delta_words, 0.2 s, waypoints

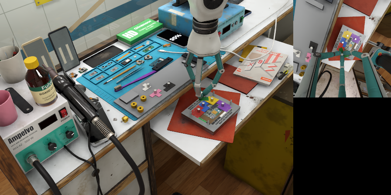R 115 530 621, 0 100 1, 62 0 -78, 4, tips 0 -9 199, 7 4 199, -6 4 199. Base. Camera 1339, -5 65 76, 100 8 0

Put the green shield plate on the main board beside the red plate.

R right 11 down 31 near 8 cw 31 close 4t500509497i489493496m511493495 B500500500
